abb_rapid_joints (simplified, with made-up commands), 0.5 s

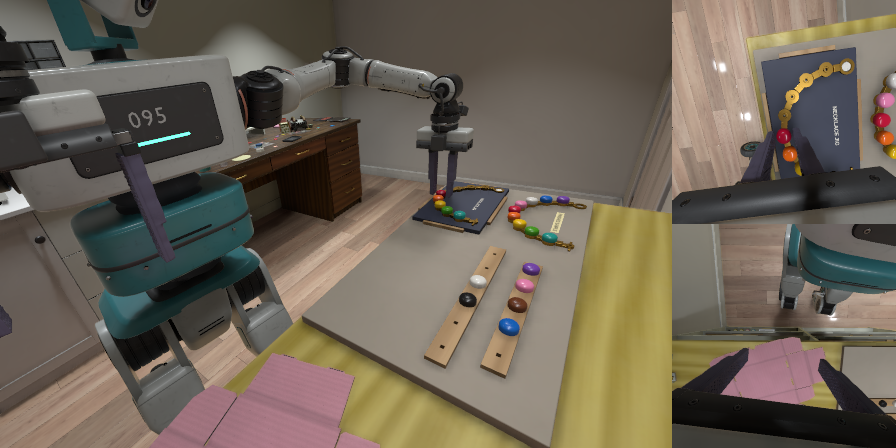R joints 108 41 -76 126 -63 102 -91, 305 -139 1053, 0 0 -100, 0 100 0, 128. L joints 67 108 -80 98 -85 77 88, 263 615 870, 0 0 -100, 99 14 0, 34. Torso joints 334. Base. Camera 665 -126 1221, -67 58 -47, 69 71 -10
T_ROB_R: MoveAbsJ [108.4,41.1,-76.3,125.6,-63.2,102.0,-90.9], v10, fine, tool0;
T_ROB_R: g_MoveTo 128.0;
T_ROB_L: MoveAbsJ [67.4,108.4,-80.3,97.9,-84.7,77.4,87.7], v10, fine, tool0;
T_ROB_L: g_MoveTo 33.6;
Set_torso [334.2];
Set_base [0.0,0.0,0.0];

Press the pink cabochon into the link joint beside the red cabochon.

T_ROB_R: MoveAbsJ [108.3,41.1,-76.4,125.7,-63.3,101.9,-90.9], v10, fine, tool0;
T_ROB_L: MoveAbsJ [67.6,108.8,-78.7,98.2,-84.4,79.1,87.6], v20, fine, tool0;
T_ROB_L: g_MoveTo 38.0;
Set_base [0.0,-0.1,0.0];
